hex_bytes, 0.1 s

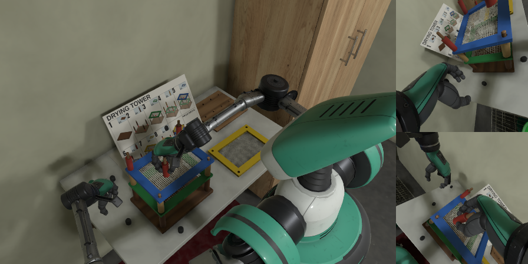R -89 841 659, 0 100 -1, -90 1 43, 14, tips 15 33 123, 24 60 125, 6 62 125, -10 43 56, -22 42 51. L -277 947 596, -1 100 0, -18 -1 -98, 46, tips 15 -16 124, 24 -77 125, 6 -77 125, -10 -40 65, -21 -39 59. Base. Camera 1139, 1 71 70, 100 -2 0

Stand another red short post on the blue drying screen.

8A280382E7EB7F97E4FFF800800800800800800800800800800800800800800800800800800800800800845800800800800800800800800800800800800800800800800800800
